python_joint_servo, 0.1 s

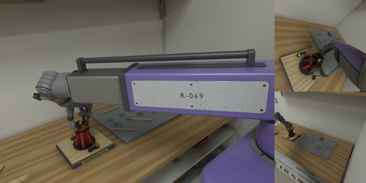R joints -31 87 141 -37 -87 90, 652 234 115, -1 0 -100, 53 -85 0, 52, tips 16 12 122, 24 80 123, 6 79 123, -8 29 64, -17 31 56. Torso joints 698. Base. Camera -27 439 498, 76 -54 -37, -60 -79 -7
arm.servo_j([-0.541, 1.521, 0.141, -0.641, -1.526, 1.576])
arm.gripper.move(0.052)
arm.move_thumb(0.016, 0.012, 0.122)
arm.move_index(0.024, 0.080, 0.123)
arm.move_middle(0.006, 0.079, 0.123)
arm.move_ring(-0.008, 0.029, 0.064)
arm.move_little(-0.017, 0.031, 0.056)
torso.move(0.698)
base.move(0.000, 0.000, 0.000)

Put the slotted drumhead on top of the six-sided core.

arm.servo_j([-0.541, 1.509, 0.141, -0.642, -1.516, 1.583])
arm.gripper.move(0.038)
arm.move_thumb(0.015, 0.022, 0.121)
arm.move_index(0.023, 0.074, 0.122)
arm.move_middle(0.006, 0.074, 0.122)
arm.move_little(-0.017, 0.031, 0.058)
